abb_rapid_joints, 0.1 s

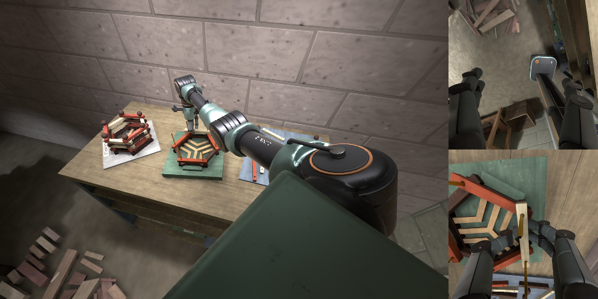R joints 57 15 35 8 -93 37, 658 -391 966, 0 0 -100, 65 -76 0, 10, tips 0 -13 145, 12 13 146, -12 13 146. L joints 6 146 117 -36 74 -75, 380 353 1322, 0 0 -100, 0 -100 0, 126, tips 0 75 145, 12 -74 147, -12 -74 147. Torso joints 807. Base. Head -45 50. Camera 109 -54 1564, 45 -45 -77, -71 -71 0
T_ROB_R: MoveAbsJ [57.5,14.9,34.6,8.1,-93.1,37.4], vmax, fine, tool0;
T_ROB_R: g_MoveTo 9.6;
T_ROB_R: Set_thumb [0.0,-13.4,144.8];
T_ROB_R: Set_index [11.5,13.1,145.9];
T_ROB_R: Set_middle [-11.5,13.4,146.1];
T_ROB_L: MoveAbsJ [5.9,145.8,116.9,-35.7,73.6,-74.6], vmax, fine, tool0;
T_ROB_L: g_MoveTo 126.1;
T_ROB_L: Set_thumb [0.0,75.1,145.4];
T_ROB_L: Set_index [11.5,-74.1,146.5];
T_ROB_L: Set_middle [-11.5,-74.1,146.5];
Set_torso [807.1];
Set_base [0.0,0.0,0.0];
Set_head [-44.9,50.1];

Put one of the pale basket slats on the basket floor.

T_ROB_R: MoveAbsJ [57.6,14.8,33.8,8.0,-92.3,37.3], vmax, fine, tool0;
T_ROB_R: g_MoveTo 10.3;
T_ROB_R: Set_thumb [0.0,-15.0,144.9];
T_ROB_R: Set_index [11.5,14.6,146.0];
T_ROB_R: Set_middle [-11.5,15.0,146.1];
Set_base [-0.1,0.0,0.0];
Set_head [-44.8,50.0];
